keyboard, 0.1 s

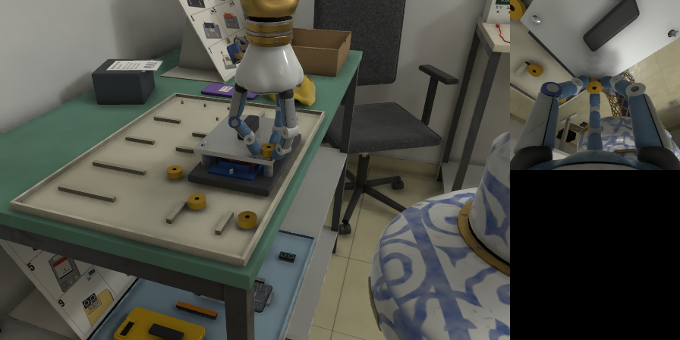R 19 274 542, 1 100 0, 100 -1 6, 22, tips 0 -19 148, 15 10 147, -17 9 148. Base. Camera 1208, 0 51 86, 100 1 0

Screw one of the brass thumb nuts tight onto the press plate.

> e2 x17 thumb 0 8 -4 index -9 -5 -7 middle 10 -5 -7
